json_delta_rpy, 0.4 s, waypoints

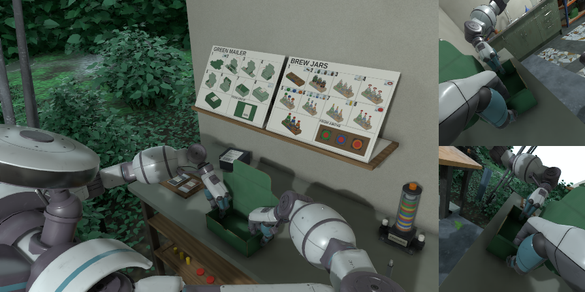R 700 -131 41, 2 8 -100, 17 98 9, 0, tips 21 47 151, 25 72 153, 9 57 78. L 735 85 41, -1 -9 -100, 16 98 -9, 0, tips 22 -46 151, 24 -72 154, 9 -56 77. Camera -79 -652 918, 67 58 -46, 63 -77 -7

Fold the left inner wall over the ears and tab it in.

{"right": {"position": {"x": 14.5, "y": 6.8, "z": -2.9}, "rotation": {"roll": 0.0, "pitch": 0.5, "yaw": 0.3}, "thumb": {"thumb_x": 1.2, "thumb_y": 6.9, "thumb_z": -2.1}, "index": {"index_x": 1.0, "index_y": -6.8, "index_z": -2.1}, "middle": {"middle_x": 0.0, "middle_y": -0.2, "middle_z": 0.7}}, "left": {"position": {"x": 12.2, "y": 8.3, "z": -1.7}, "rotation": {"roll": 0.1, "pitch": 0.5, "yaw": 0.5}, "thumb": {"thumb_x": 1.0, "thumb_y": -5.8, "thumb_z": -1.0}, "index": {"index_x": 1.4, "index_y": 8.0, "index_z": -2.6}, "middle": {"middle_x": -0.1, "middle_y": -0.1, "middle_z": 2.0}}}
